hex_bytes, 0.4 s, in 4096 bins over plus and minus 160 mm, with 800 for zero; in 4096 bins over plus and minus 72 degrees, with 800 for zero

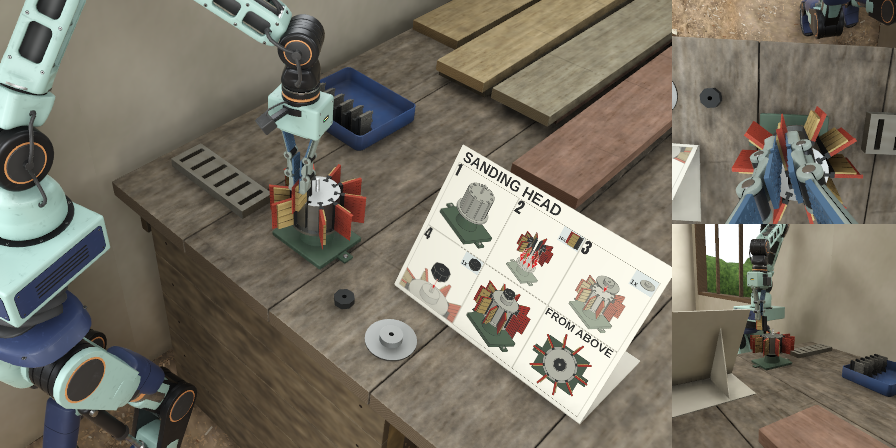R -39 899 1090, -1 100 0, -89 -1 45, 8. Base. Camera 1105, 2 68 74, 100 -3 0

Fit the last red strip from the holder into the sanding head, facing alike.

7FF8038CF7F38067FFFFF800800800
